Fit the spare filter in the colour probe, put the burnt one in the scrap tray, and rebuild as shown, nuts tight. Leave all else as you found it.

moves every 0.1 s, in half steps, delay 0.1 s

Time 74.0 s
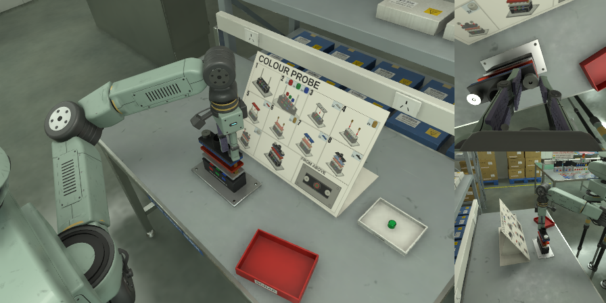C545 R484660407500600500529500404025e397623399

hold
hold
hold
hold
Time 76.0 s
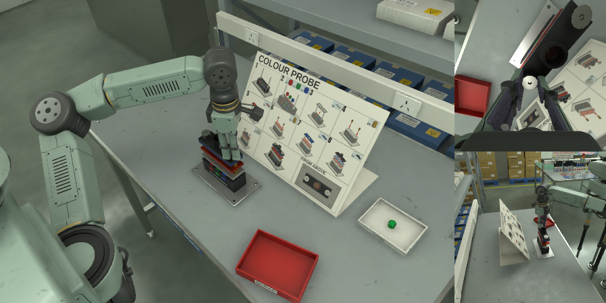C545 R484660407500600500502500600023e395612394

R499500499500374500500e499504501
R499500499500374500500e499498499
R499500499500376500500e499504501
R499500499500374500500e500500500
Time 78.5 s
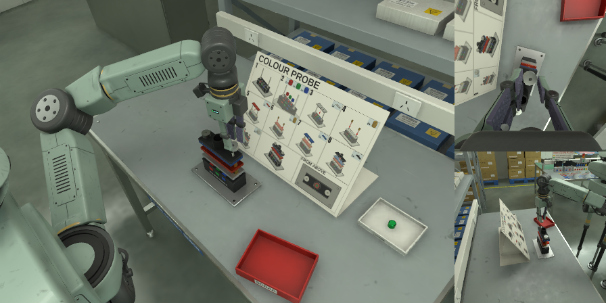C545 R486647401501600500428501430023e400613396

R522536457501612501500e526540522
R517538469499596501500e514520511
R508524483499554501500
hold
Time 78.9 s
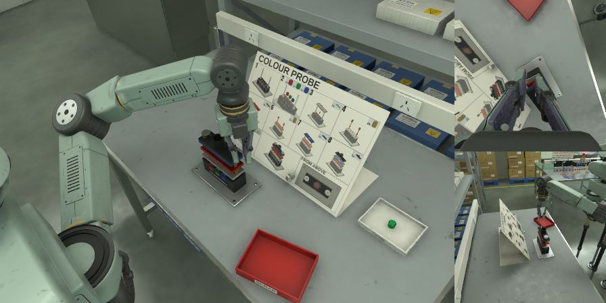C545 R490654394500600500400500495014e403618399

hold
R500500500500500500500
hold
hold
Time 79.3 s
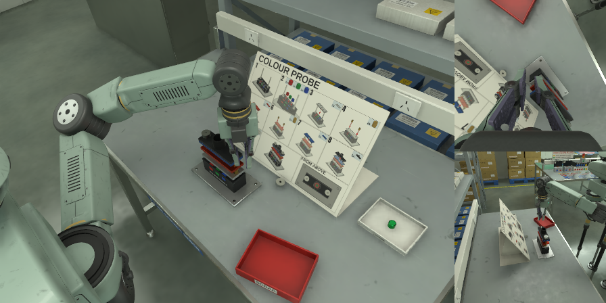C545 R490654393500600500400500497014e403618399

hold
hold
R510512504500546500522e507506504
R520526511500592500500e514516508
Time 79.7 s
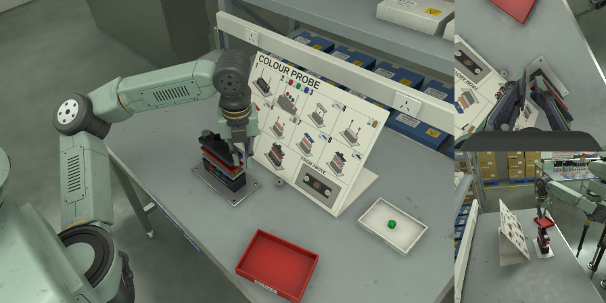C545 R490654393500600500400500500014e404618399

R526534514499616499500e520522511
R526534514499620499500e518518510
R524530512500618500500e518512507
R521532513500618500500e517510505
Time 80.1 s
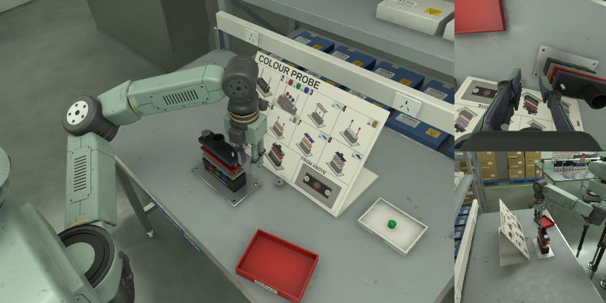C545 R495661396500600500431500573037e408622401

R524532512500620500500e520520508
R524532512501618499500e517510505
R524532512501616499500e518516507
R524530512500618500500e520522508
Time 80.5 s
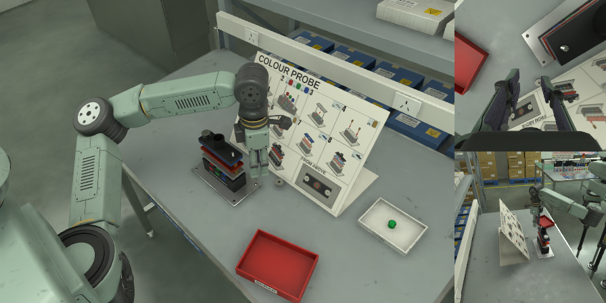C545 R500668399500600500510500600036e412625403

R523532514500616500500e520514505
R524532512500618500500e520516505
R524530512501620499500e521526507
R524532512499616499500
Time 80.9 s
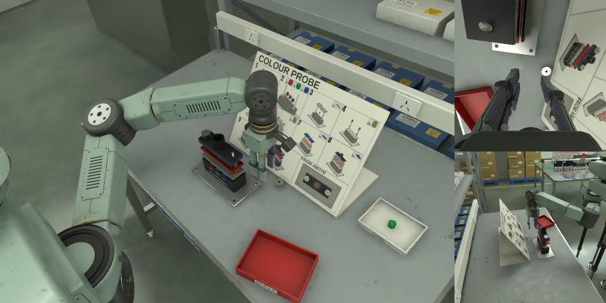C545 R505674401500600500581500558036e417629404

R523532514500616500500
R523532514500616500500
R524530512500616500500
R523528511500608500500
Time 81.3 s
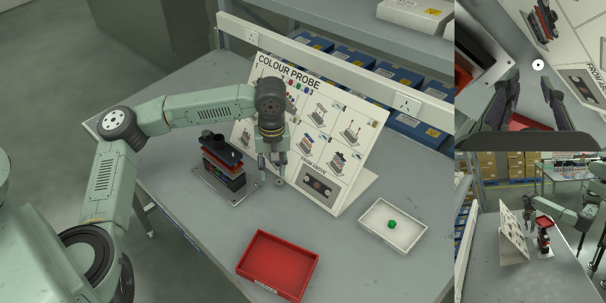C545 R510681404499600500598500479036e422637405

R516520507501572499500
hold
hold
R500498500500500500500
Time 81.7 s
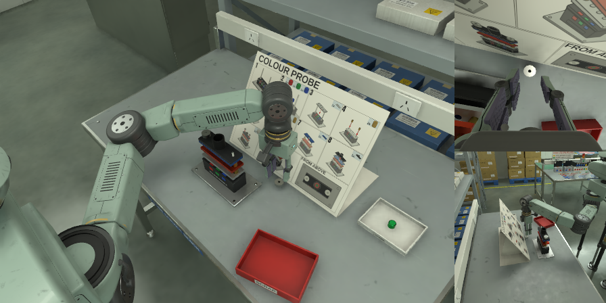C545 R513684405500600500581500441036e424639406

R500500500
hold
R500504500
R500524500
R500544500
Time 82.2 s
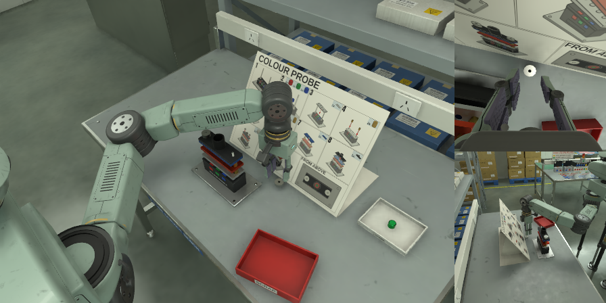C545 R513685406500600500581500441036e424639406

R500550500
R500540500
R499524499
hold
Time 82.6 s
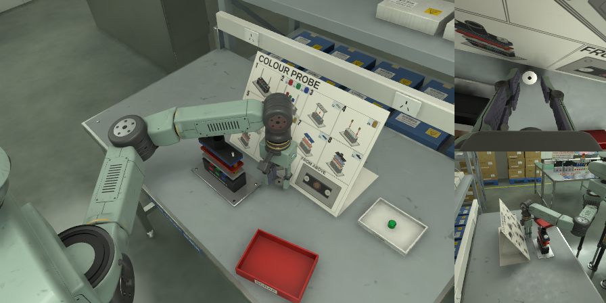C545 R513694405500600500581500441036e423644406

R499502501
hold
R500500500500500500483
hold
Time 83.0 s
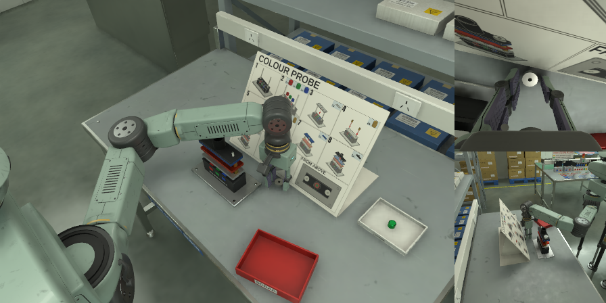C545 R512695406500600500581500441036e423644406

R500500500
hold
hold
hold
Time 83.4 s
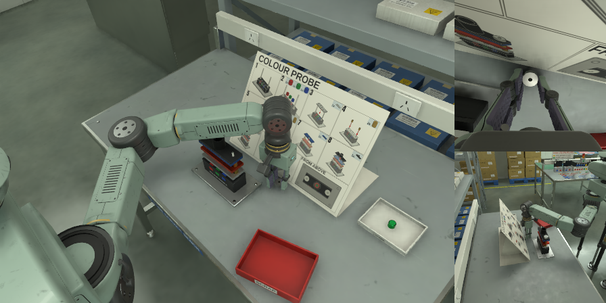C545 R513695405500600500581500441024e423644406

R500500500500500500494
hold
hold
hold
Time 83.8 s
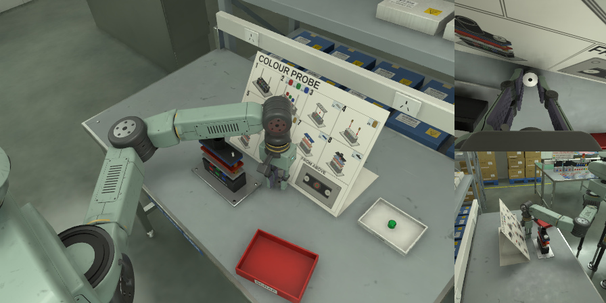C545 R513695405500600500581500441023e423644406

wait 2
R496476496500480500500
R490452487500456500500
R471444466500428500500
R454456447500406500500
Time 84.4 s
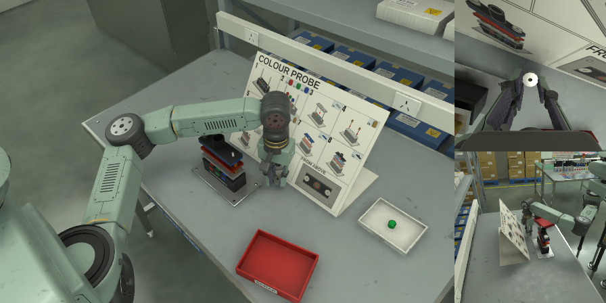C545 R510687402500600500594500467023e420639406

R443478433500396500500
R439496428497392500500
R447524437497400500500e450502496
R456544448497406500500e462508496
